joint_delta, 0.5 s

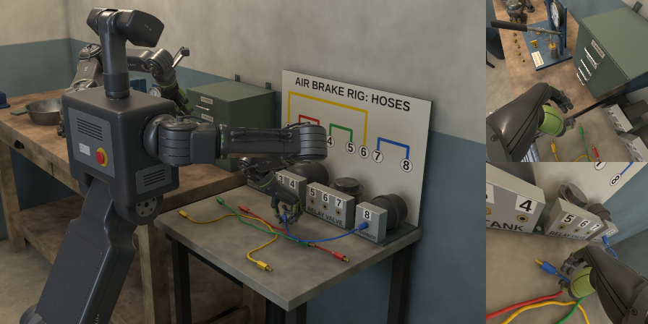R joints 86 36 -117 113 -136 88 -49, 451 -198 26, -1 -1 -100, 73 -68 0, 16, tips 15 31 124, 23 62 125, 6 63 125, -10 40 66, -21 39 60. L joints 113 52 -90 135 -95 101 -5, 399 179 295, 41 -44 -80, -18 -90 40, 16, tips 15 -31 124, 23 -62 126, 6 -62 125, -10 -40 66, -21 -39 59. Torso joints 464. Base. Camera -742 -1230 816, 65 67 -36, 71 -70 -1

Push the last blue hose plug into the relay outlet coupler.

R488494498486495497509499t500502500i500498500m500498500r500500500l500500500 L500500500500500500500499t500500500i500500499m501499500r500500500l500500500 B500500500
